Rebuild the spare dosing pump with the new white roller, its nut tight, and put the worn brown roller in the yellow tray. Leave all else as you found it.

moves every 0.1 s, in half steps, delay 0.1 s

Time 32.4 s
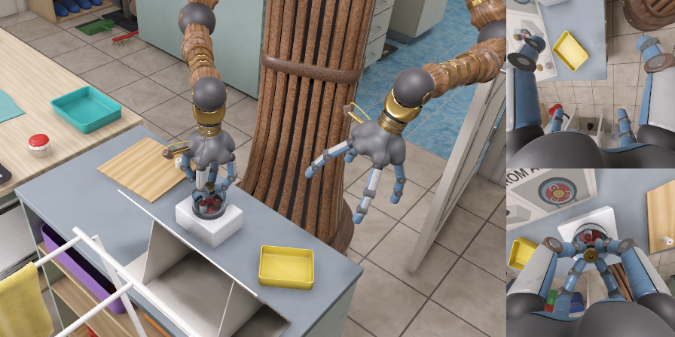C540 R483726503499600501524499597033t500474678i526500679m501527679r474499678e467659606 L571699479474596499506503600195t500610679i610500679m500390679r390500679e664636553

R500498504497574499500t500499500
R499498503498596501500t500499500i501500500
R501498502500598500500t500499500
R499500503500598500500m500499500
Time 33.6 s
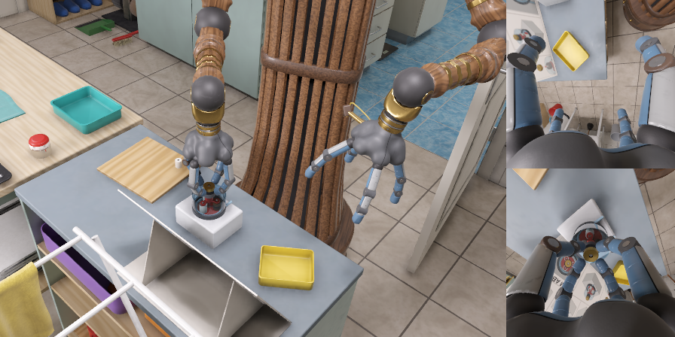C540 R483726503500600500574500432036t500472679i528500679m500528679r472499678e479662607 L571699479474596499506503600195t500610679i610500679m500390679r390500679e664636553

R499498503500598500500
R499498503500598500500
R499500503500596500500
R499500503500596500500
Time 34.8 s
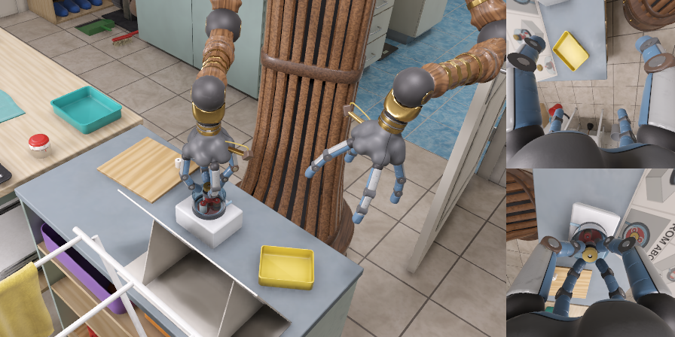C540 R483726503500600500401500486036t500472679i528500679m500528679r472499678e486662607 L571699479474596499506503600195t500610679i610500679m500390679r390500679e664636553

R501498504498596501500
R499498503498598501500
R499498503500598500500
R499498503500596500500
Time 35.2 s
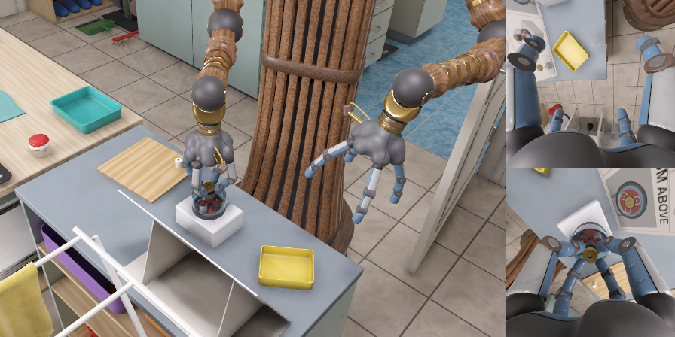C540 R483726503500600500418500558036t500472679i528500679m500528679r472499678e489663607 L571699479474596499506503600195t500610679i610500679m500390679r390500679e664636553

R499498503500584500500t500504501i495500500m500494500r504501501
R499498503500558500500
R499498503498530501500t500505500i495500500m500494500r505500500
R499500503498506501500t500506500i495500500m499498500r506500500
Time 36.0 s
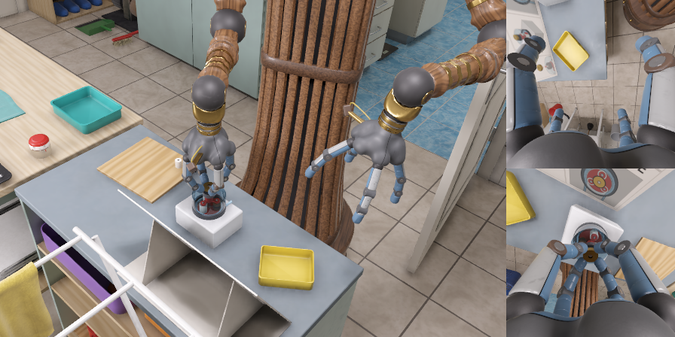C540 R483726503499600500444500583027t500478679i522500680m500524680r476500680e489663607 L571699479474596499506503600195t500610679i610500679m500390679r390500679e664636553

R499498503500410500500t500511495i487499492m501483492r516501492
R499498503500406500500t500510495
R499498503500406500500m500485493
R499498503499406498500i488501494
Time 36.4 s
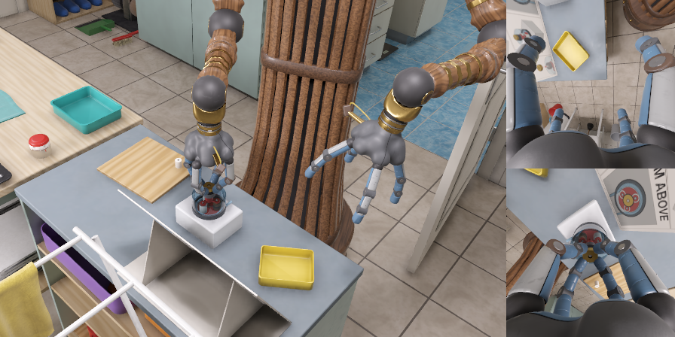C540 R483726503499600500404499528024t500478679i521499678m501522679r477500679e488663607 L571699479474596499506503600195t500610679i610500679m500390679r390500679e664636553

R497498503499404498500
R496498501500402500500
R498498501500402500500
R496498501500402500500
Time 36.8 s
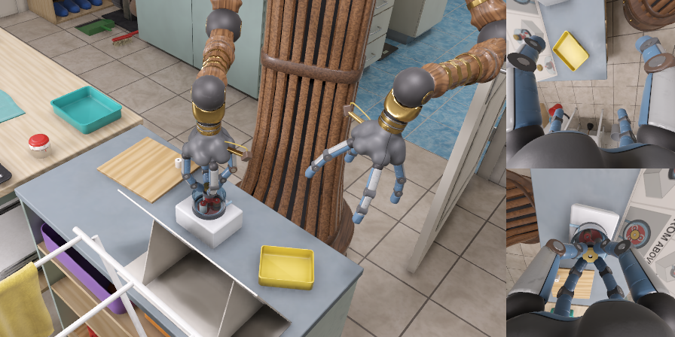C540 R483726503500600500410500456024t500478679i521499679m501522679r477500679e486663607 L571699479474596499506503600195t500610679i610500679m500390679r390500679e664636553

R496498501500402500500e480496493
R496498501500404500500
R496498501500404500500
R496498501500402500500
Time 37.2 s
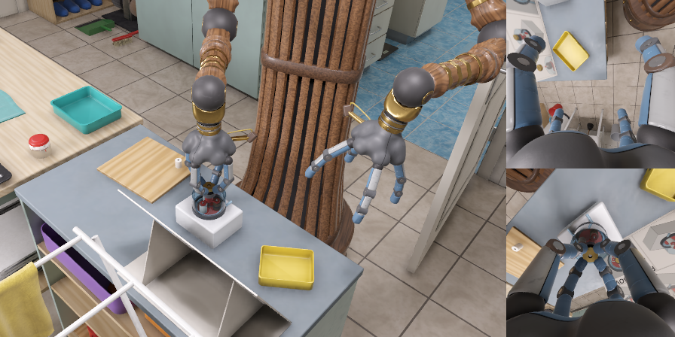C540 R483726503500600500465500406024t500478679i521499679m501522679r478500679e483662607 L571699479474596499506503600195t500610679i610500679m500390679r390500679e664636553

R496498501500402500500
R496498501500402500500i487501493m498486493r513500494
R496498501500402500500
R496498501500402500500
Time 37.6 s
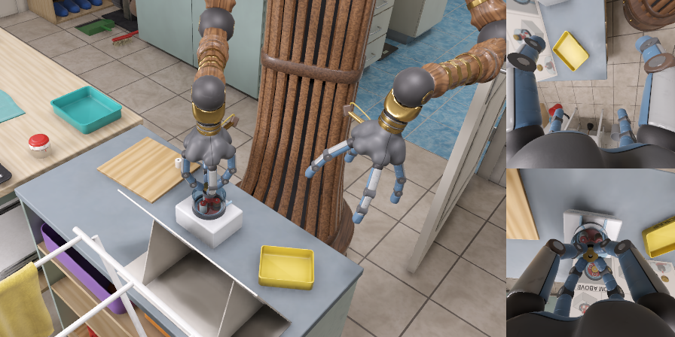C540 R483726503500600500539500408024t500478679i522499679m501522679r478500679e480662607 L571699479474596499506503600195t500610679i610500679m500390679r390500679e664636553

R498498501500402500500
R498498501500402500500
R496498501500402500500
R497498499500404500500
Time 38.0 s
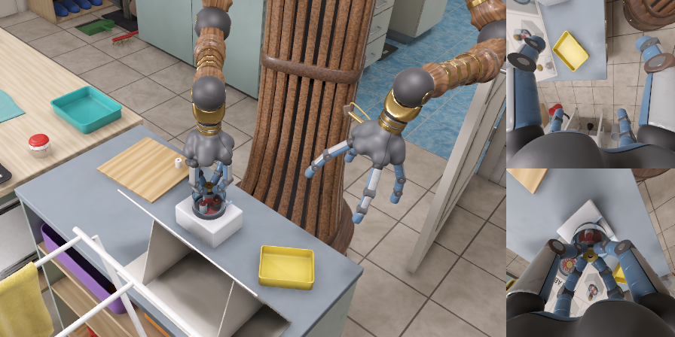C540 R483726503500600501592500460024t500478679i521499679m501522679r478500679e477661607 L571699479474596499506503600195t500610679i610500679m500390679r390500679e664636553

R497498499500404500500
R498498501499402498500e474492495
R498498501499402498500
R498498501498402501500
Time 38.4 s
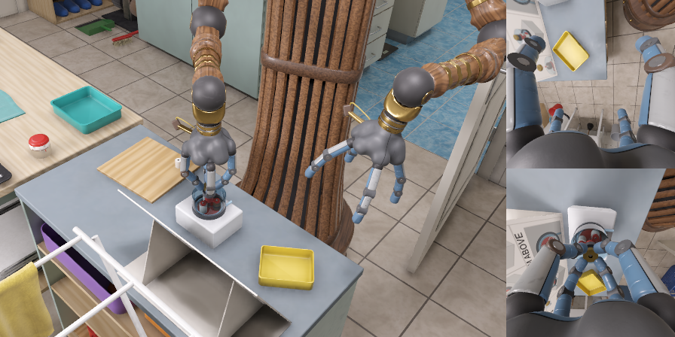C540 R483726503500600501594500533024t500478679i522499679m501522679r478500679e473660606 L571699479474596499506503600195t500610679i610500679m500390679r390500679e664636553

R498496501498402501500t500508496i488501494m499488494r511499495
R498496501500400500500t500503499i495500498m499495498r505500498
R498498501500400500500t500499500i501500500m500500499r500499500
R498498501499430498500t500499500m500501500r499500500
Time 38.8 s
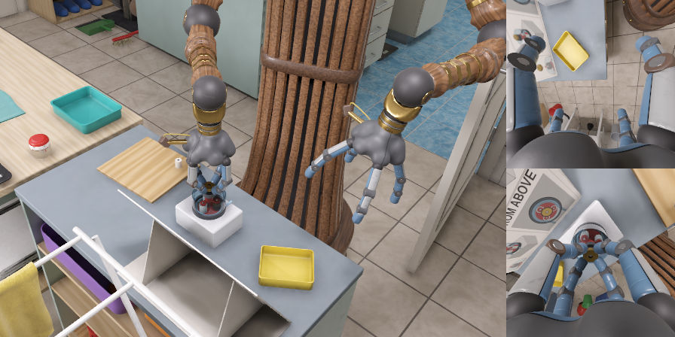C540 R483726503499600501545500589025t500478679i522500679m501523680r477500679e468659606 L571699479474596499506503600195t500610679i610500679m500390679r390500679e664636553

R499498503499472498500t500498500i502499500m500501500r498500500
Rt500497499i502499499m500501499r498500499
R499498503500500500500t500495499i504499499m501504499r496500499
Rt500496500i504500500m500505499
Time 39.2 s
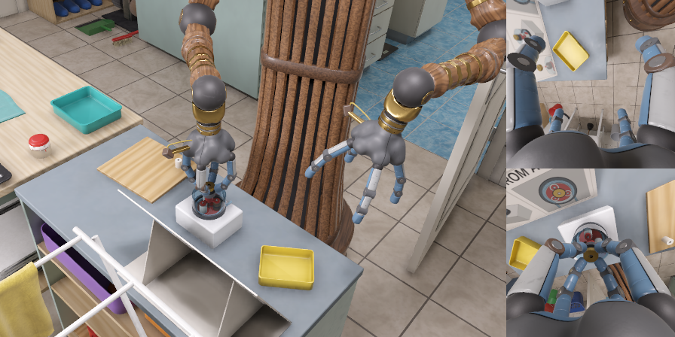C540 R483726503500600500524500597030t500475679i524500679m500525679r475500679e467659606 L571699479474596499506503600195t500610679i610500679m500390679r390500679e664636553

Rm500503499
R499500503500524500500m499501500
R499500503500566500500
R500498504500592500500
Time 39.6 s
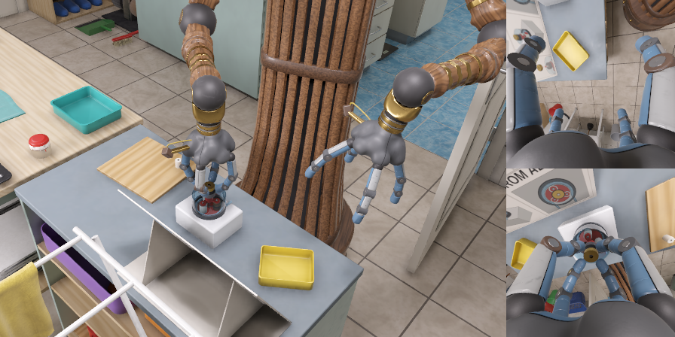C540 R483726502500600501531500595037t500472679i528499679m500529678r472500679e468659606 L571699479474596499506503600195t500610679i610500679m500390679r390500679e664636553

R500498504500598500500
R499498503498598501500
R499500503498598501500
R499500503500598500500
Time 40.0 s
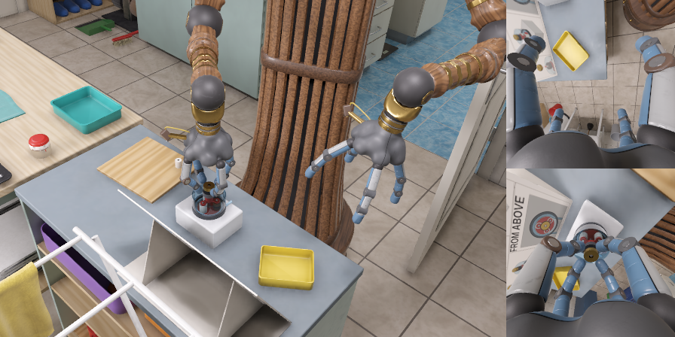C540 R483726503500600500591500541037t500472679i528500679m500529679r472500679e474661607 L571699479474596499506503600195t500610679i610500679m500390679r390500679e664636553

R499498503500596500500
R499498503500596500500
R499498503500596500500
R499500503500598500500
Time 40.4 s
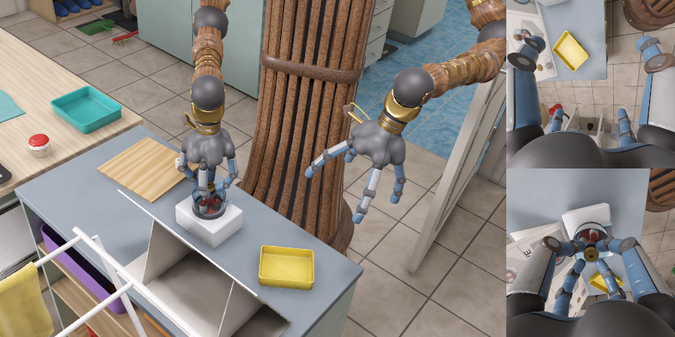C540 R483726503500600500595500468037t500472679i528500679m500529679r472500679e478662607 L571699479474596499506503600195t500610679i610500679m500390679r390500679e664636553

R499500503500598500500
R501498502500596500500
R499498503500596500500
R499498503500598500500
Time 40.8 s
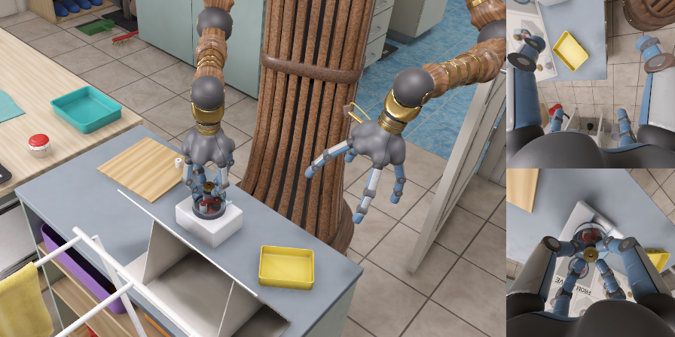C540 R483726503500600500547500412037t500472679i528500679m500529679r472500679e481662607 L571699479474596499506503600195t500610679i610500679m500390679r390500679e664636553

R499498503500598500500
R499500503500596500500
R499500503500596500500
R499498503500596500500
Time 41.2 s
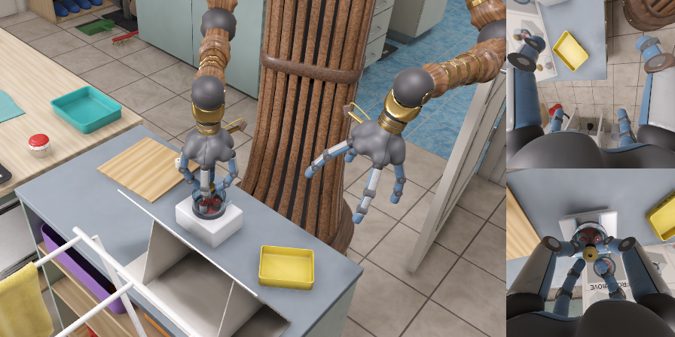C540 R483726503500600500474500403037t500472679i528500679m500529679r472500679e484662607 L571699479474596499506503600195t500610679i610500679m500390679r390500679e664636553

R499498503500596500500
R499498503500598500500e503498497
R499498503498598501500i499500500
R497498503498580501500t500505500i495500500m500495500r505500500
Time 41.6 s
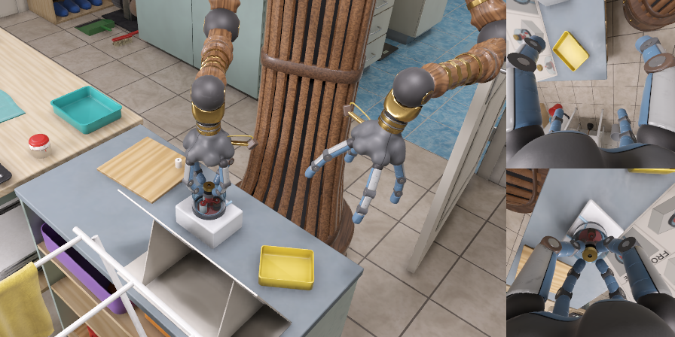C540 R483726503500600500415500447037t500472679i528500679m500529679r472500679e485662607 L571699479474596499506503600195t500610679i610500679m500390679r390500679e664636553

R500500504500552500500
R499498503500524500500t500505500i495500500m500495500
R498498501500500500500t500500499i495500500m500495500r505500500
R498498501500478500500t500499500i494500500m500495500r502500500
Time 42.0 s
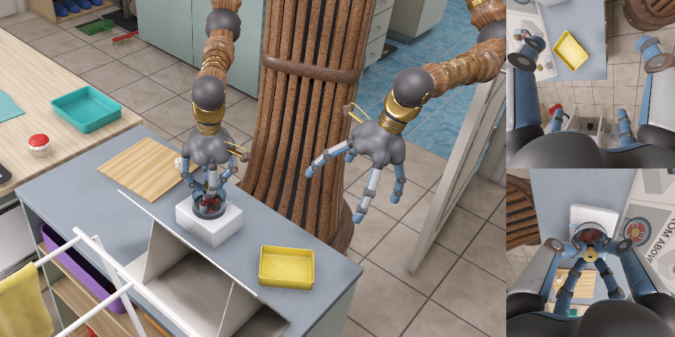C540 R483726503500600500402500478028t500476679i523500679m500524679r476500679e486662607 L571699479474596499506503600195t500610679i610500679m500390679r390500679e664636553

R499498503500458500500i499500500m500495500r500500499
R499500503499438498500t500504499i496500497m501497498r505501497
R499500503499418498500t500508497i490500494m501492495r511501495
R499498503500408500500t500511495i485500492m501487492r515501493
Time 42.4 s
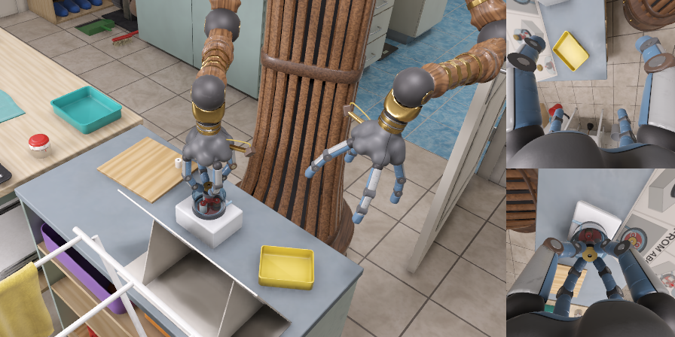C540 R483726503500600500418500443027t500476679i522500679m499522679r476499679e485662607 L571699479474596499506503600195t500610679i610500679m500390679r390500679e664636553

R499498503500404500500
R499498503500404500500
R499498503500404500500
R497498503500404500500
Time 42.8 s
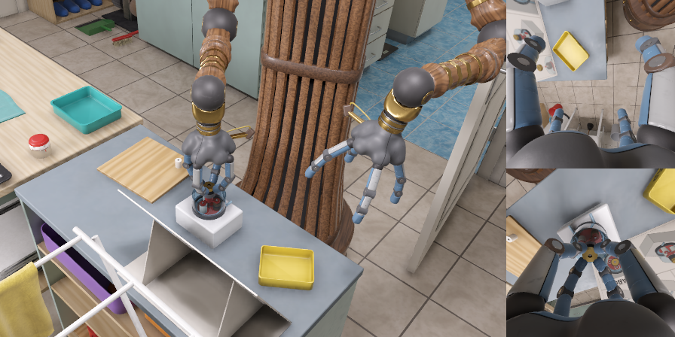C540 R483726503500600500477500403025t500477679i522500679m500521678r477500679e483662607 L571699479474596499506503600195t500610679i610500679m500390679r390500679e664636553

R497498503500406500500
R497498503500406500500
R497498503499404498500
R496498501499404498500e478494493
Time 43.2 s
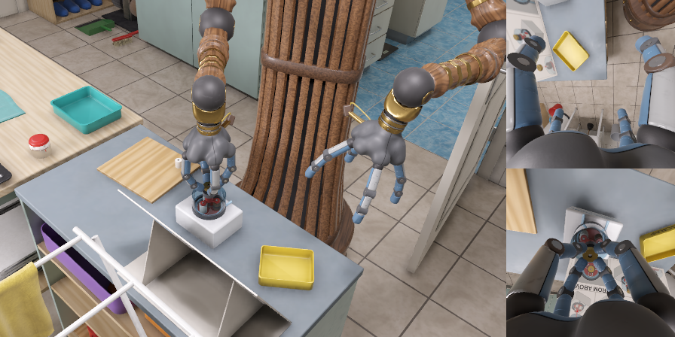C540 R483726503500600500549500413025t500477679i522500679m500521678r478500678e480662607 L571699479474596499506503600195t500610679i610500679m500390679r390500679e664636553

R496498501500406500500
R496496501500406500500
R496498501498402501500
R496498501498400501500
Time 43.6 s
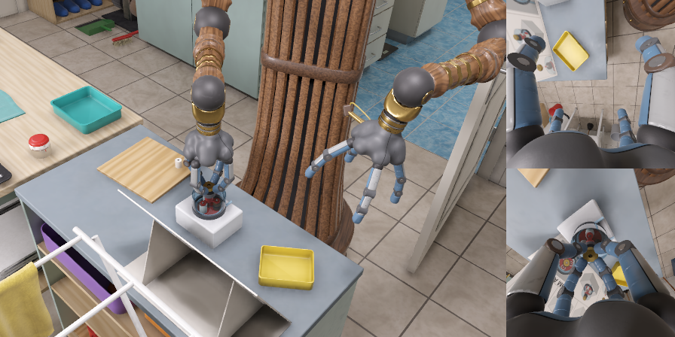C540 R483726503500600501595500468025t500477679i522501679m500522679r478500678e477661607 L571699479474596499506503600195t500610679i610500679m500390679r390500679e664636553

R498496501500400500500i486500493m499488494r513498494
R496498501500400500500
R496498501500400500500
R498496501500400500500
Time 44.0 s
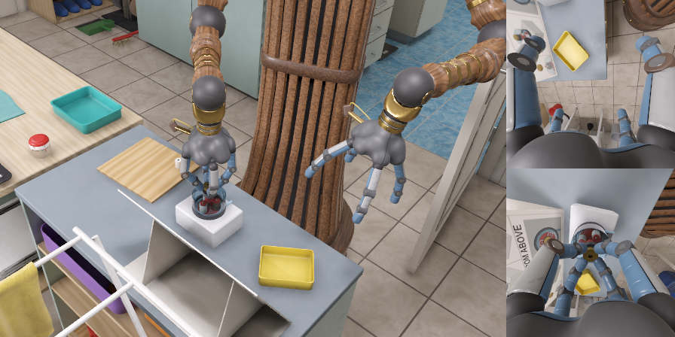C540 R483726503500600501590500543025t500478678i522501679m500522679r478500679e473660607 L571699479474596499506503600195t500610679i610500679m500390679r390500679e664636553

R498498501499400498500e469490493
R498496501499406498500m499487493r513499493
R496492501500428500500
R498490501498454501500
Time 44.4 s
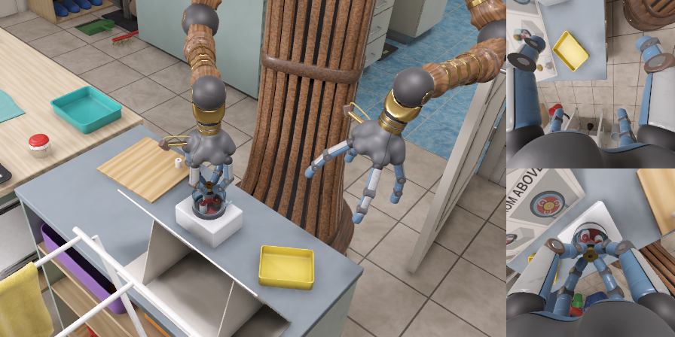C540 R483726503500600501545499590025t500478678i522501679m500522679r478500679e469659606 L571699479474596499506503600195t500610679i610500679m500390679r390500679e664636553

R498492501497478499500
hold
hold
R499482503500502500500
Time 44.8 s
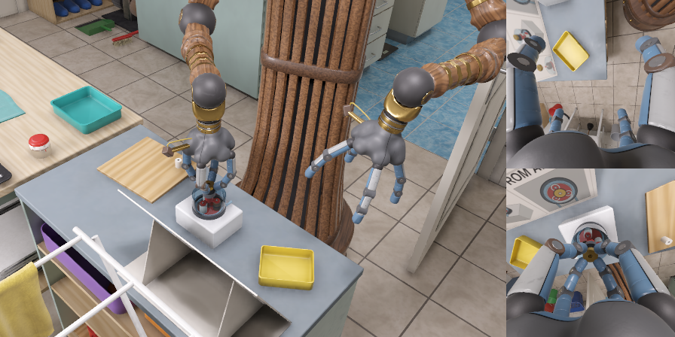C540 R483724503500600500524500597025t500478678i521501679m499522679r477500679e467659606 L571699479474596499506503600195t500610679i610500679m500390679r390500679e664636553

R496470501
R489466504500504500500
R476470511500508500500t501506497i491500495m500492496r510499495
R450482519500516500500t501506497i490500495m500491496
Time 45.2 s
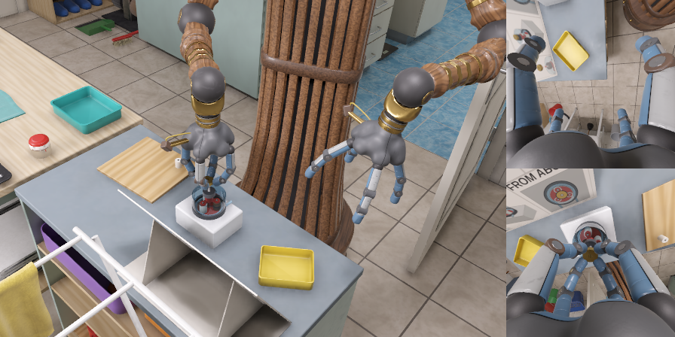C540 R481719503500600500526500597025t500477678i521501679m499522678r477500679e466659607 L571700478474596499506503600195t500610679i610500679m500390679r390500679e664636553

R426496526500522500500t501507496i489500494m500490495r512499494
R412510532502524499500t501508495i487500493m500488494r513499493
R403520533500528500500t501509495r514499493
R401528534500530500500t501509496
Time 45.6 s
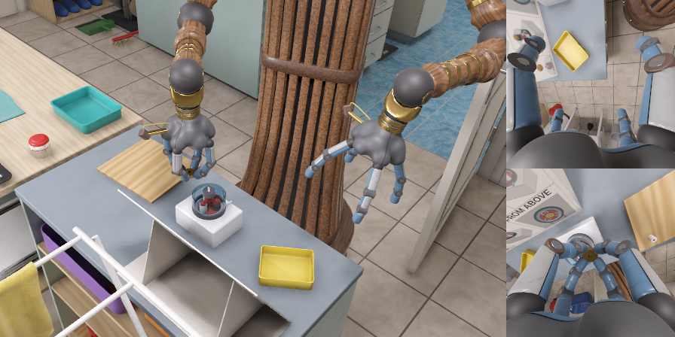C540 R464719508500600500542500591025t500477678i521501679m500522678r477500679e465661613 L571699479474596499506503600195t500610679i610500679m500390679r390500679e664636553

R401532534501528502500
R403534533501528502500t501508496
R403538533500528500500
R405542532500528500500
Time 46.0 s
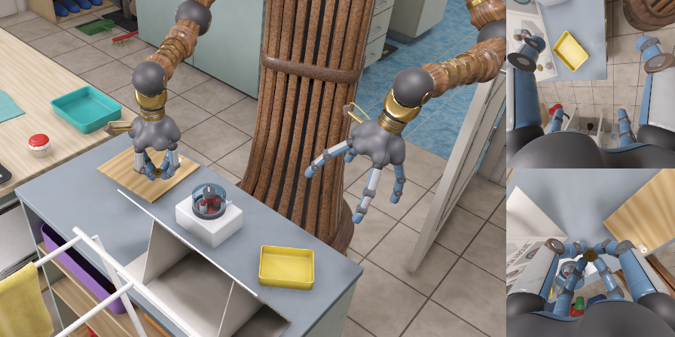C540 R443727515500600500561499579025t500478678i521501679m500522678r478500679e463661617 L571699479474596499506503600195t500610679i610500679m500390679r390500679e664636553

R406544534501526502500
R410546533499526503500
R409548531499526503500
R413550529499526503500
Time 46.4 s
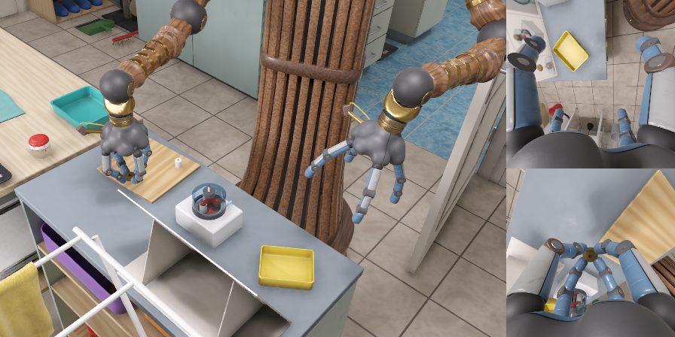C540 R422738521501600501576499565025t500478678i521501679m500522678r478500679e458660618 L571699479474596499506503600195t500610679i610500679m500390679r390500679e664636553

R416554528499524503500
R425560527499522503500
R438560522499518503500t501509496i487501494m499488494r514499493
R463552514498512501500
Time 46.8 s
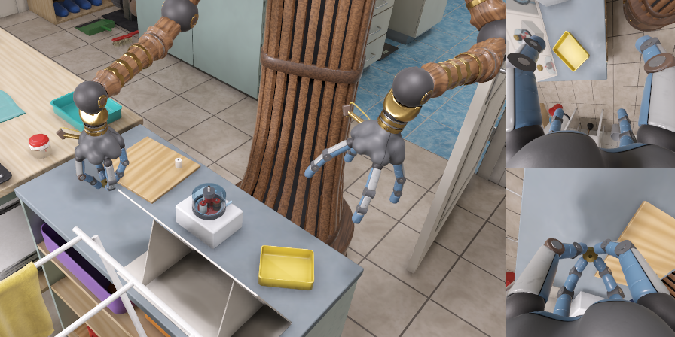C540 R404751526500600501586499551025t500478678i521501679m500522678r478500678e451657615 L571699479474596499506503600195t500610679i610500679m500390679r390500679e664636553

R486542508
R497530503
R501520502499500503500t501507497i490501496m500491496r511499495
R503510501499504503500t500502499i497500499m500497499r504500499
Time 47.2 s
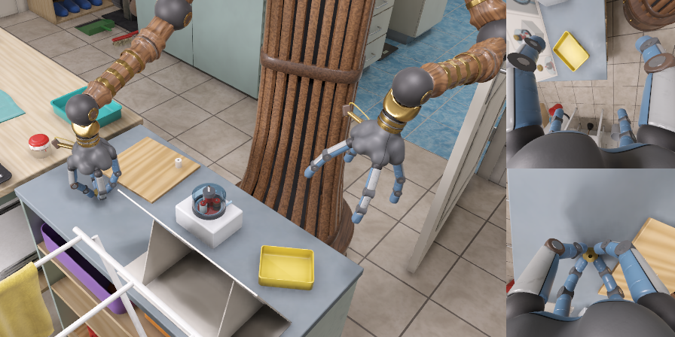C540 R400760527501600500588499548025t500478678i522501679m499522679r478500678e450655613 L570699479474596499506503600195t500610679i610500679m500390679r390500679e664636553

R503502501500506500500t500499500i501500500m500501500r499500500
Rm500501500r499500500
Rt500498499i502500499m500502499r498500499
Rt500498499i502500499m500502499r498500499
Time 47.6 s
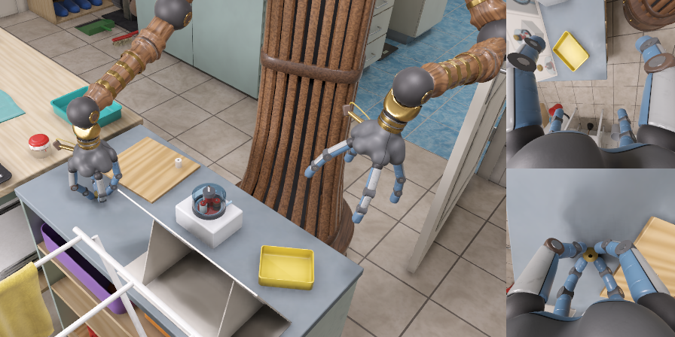C540 R400761527500600500589499545028t500476679i523501679m500524679r476500679e450655612 L571699479474596499506503600195t500610679i610500679m500390679r390500679e664636553

Rt500494500i507500500m500506500r494500500
Rt500492501i510500500m500509501r492500501
Ri508499500
R501496504m500505500
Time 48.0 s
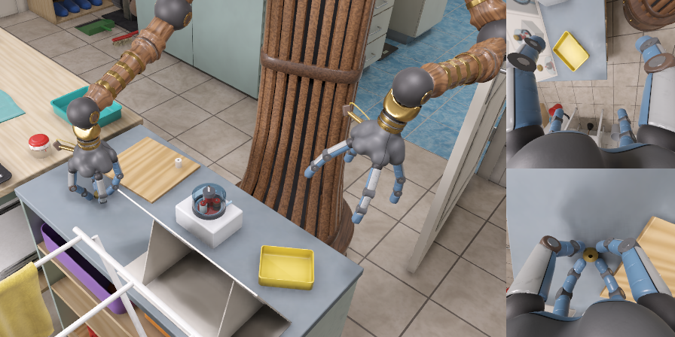C540 R400761527500600500589499545042t500469679i530501679m500530679r470500679e450655612 L571699479474596499506503600195t500610679i610500679m500390679r390500679e664636553

Rr498500500
hold
hold
R501482502
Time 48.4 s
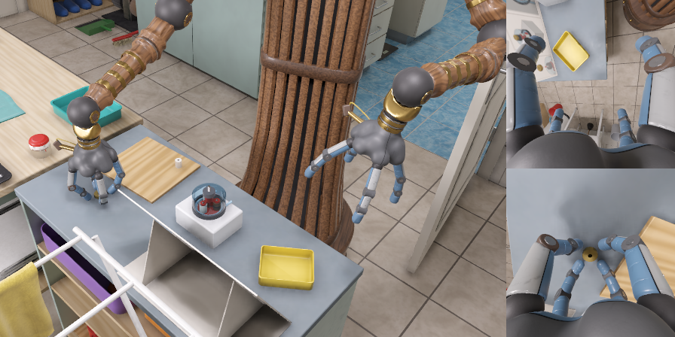C540 R400761527500600500589499545047t500467679i533500679m500533679r467500679e450655613 L571699479474596499506503600195t500610679i610500679m500390679r390500679e664636553

R503464501
R509454501
R520448497499500503500
R541446489493500505500
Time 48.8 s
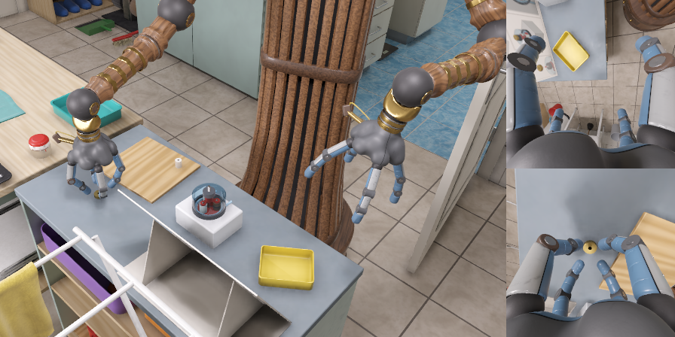C540 R402751527499600499589501545047t500467679i533500679m500533679r467500679e453658617 L571699479474596499506503600195t500610679i610500679m500390679r390500679e664636553

R564444484488500509500
R582446479483500511500
R589452476479500512500
R591456476476500511500
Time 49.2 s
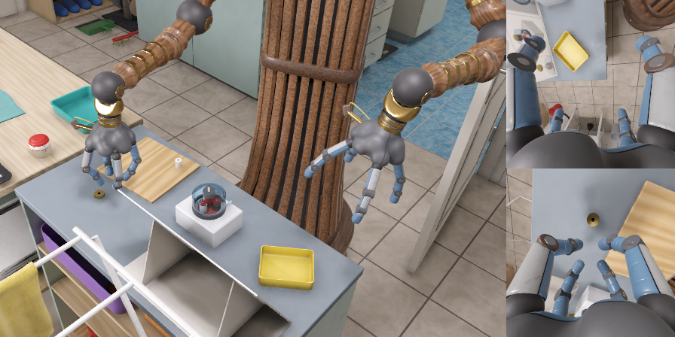C540 R418740522492599487589513544047t500467679i533500679m500533679r467500679e469665626 L571699479474596499506503600195t500610679i610500679m500390679r390500679e664636553

R593460475478500509500
R592462473481500505500
R592464473485498501500
R594466472492498497500
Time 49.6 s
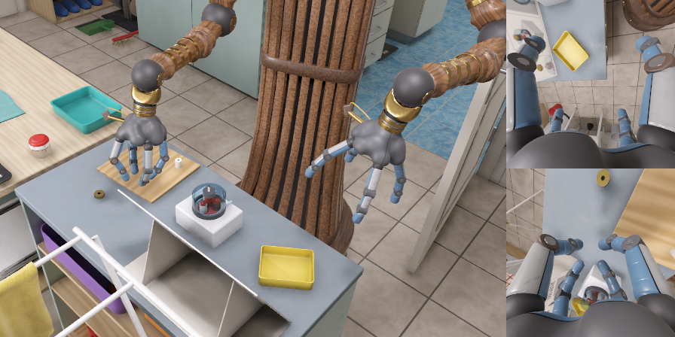C540 R438731516488595473588523542047t500467679i533500679m500533679r467500679e484668633 L571699479474596499506503600195t500610679i610500679m500390679r390500679e664636553

R594468470502498493500
R593470469511498489500
R593470469519500488500e440484444
R593472469525500488500
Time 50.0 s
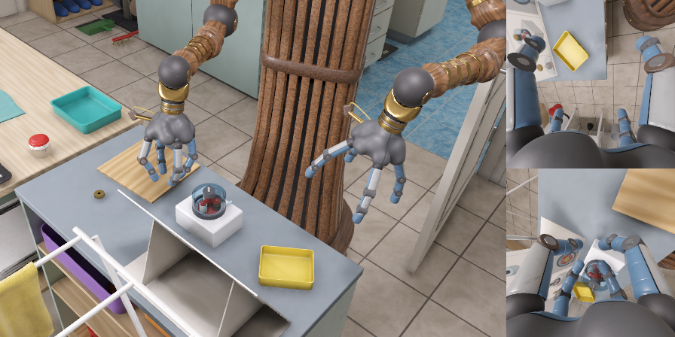C540 R457725510493597477589517543047t500467679i533500679m500533679r467500679e483668630 L571699479474596499506503600195t500610679i610500679m500390679r390500679e664636553

R589476470527500487500
R584480472524498491500
R571486477521498492500
R553496486513500495500
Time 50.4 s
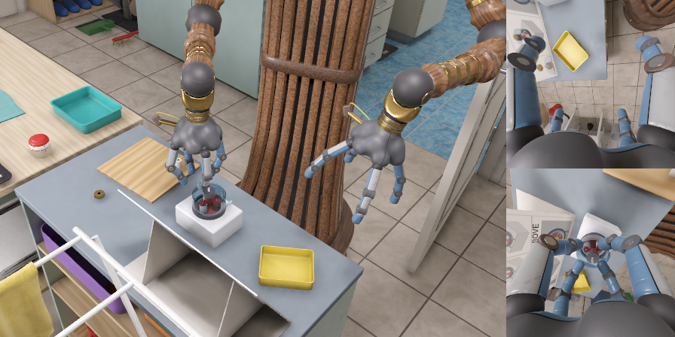C540 R478721504499600498589502545047t500467679i533500679m500533679r467500679e470661610 L571700478474596499506503600195t500610679i610500679m500390679r390500679e664636553

R533502492
R515502499501500497500
hold
hold
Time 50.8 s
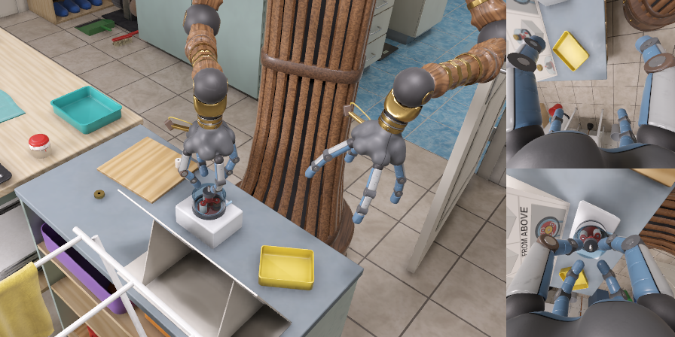C540 R483721503499600500589500545047t500467679i533500679m500533679r467500679e470660606 L571699479474596499506503600195t500610679i610500679m500390679r390500679e664636553

hold
hold
hold
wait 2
R497500503
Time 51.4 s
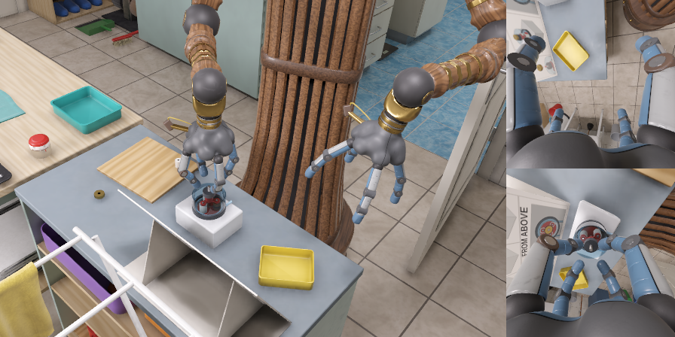C540 R483721503500600500589500545047t500467679i533500679m500533679r467500679e470660606 L571699479474596499506503600195t500610679i610500679m500390679r390500679e664636553

hold
hold
hold
R499510503
R499524503
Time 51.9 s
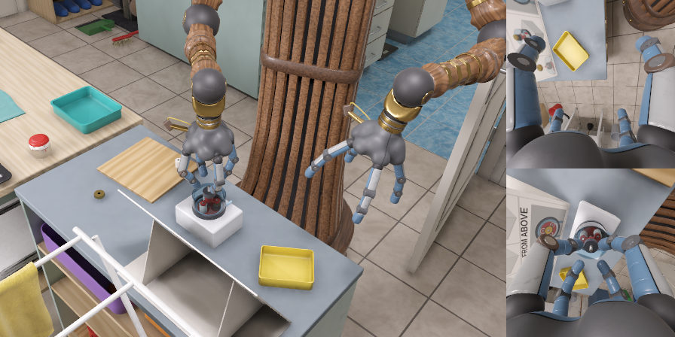C540 R483722503500600500589500545047t500467679i533500679m500533679r467500679e470660606 L571699479474596499506503600195t500610679i610500679m500390679r390500679e664636553

R499528503
R499528503
R499522503
R499518503
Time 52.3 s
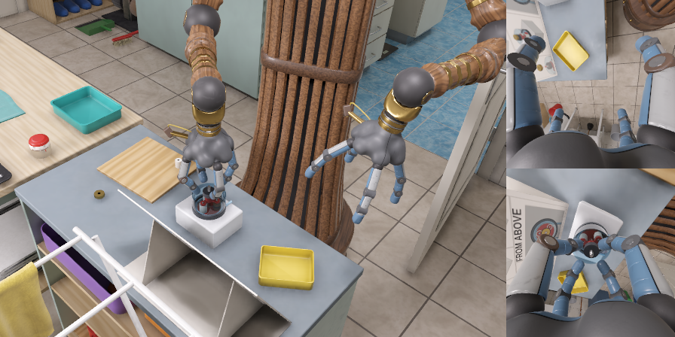C540 R483728503500600501589500545047t500467679i533500679m500533679r467500679e471660606 L571699479474596499506503600195t500610679i610500679m500390679r390500679e664636553

hold
R500502504t500503500i498500500m500498500r503500500
Rt500506500i495500500m500495500r505500500
R499500503r505500500
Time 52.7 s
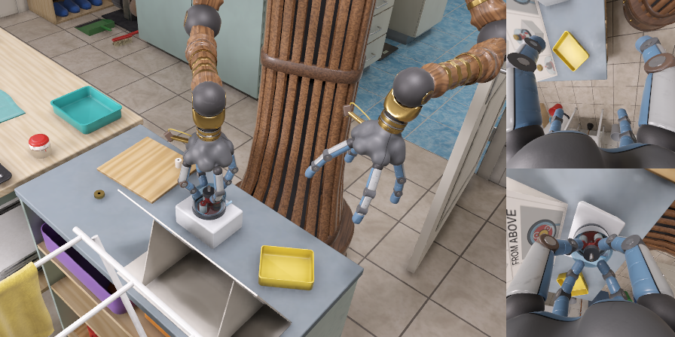C540 R483730503500600500589500545045t500468679i533500679m500533679r468500679e471660607 L571699479474596499506503600195t500610679i610500679m500390679r390500679e664636553

Rt500506500i495500500m500495500r506500500
Rt500506500i495500500m500495500r506500500
Rt500506500i495500500m500495500r506500500
Rt500506500i495500500m500495500r506500500
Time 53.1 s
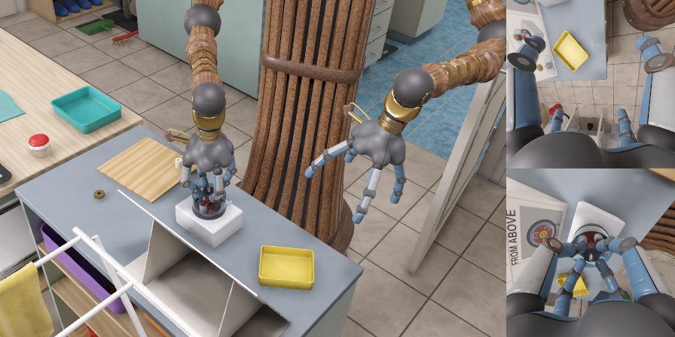C540 R483730503500600500589500545032t500476679i527500679m500527679r475500679e471660607 L571699479474596499506503600195t500610679i610500679m500390679r390500679e664636553

Rt500502499i499500499m500499499r502500499
Rt500506497i492500496m500492496r508500496
R500498504t500510494i486500492m500485492r514499492 Lt500497500i497500500m500503500r503500500
R499486503t500513492i481500490m500481490r519500489 Lt500492500i491500500m500509500r509500500
